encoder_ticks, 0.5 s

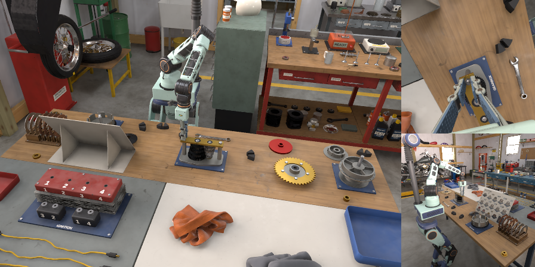R joints -61 46 -58 97 44 63 87, 505 187 147, -1 0 -100, -99 14 1, 16. Torso joints 376. Base. Camera 1819 469 1111, -81 -12 -58, -17 99 3
1354,2571,1389,3154,2544,2759,3037,16,376,0,0,2048

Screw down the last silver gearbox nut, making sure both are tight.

1353,2571,1387,3152,2543,2763,3043,29,376,0,0,2048
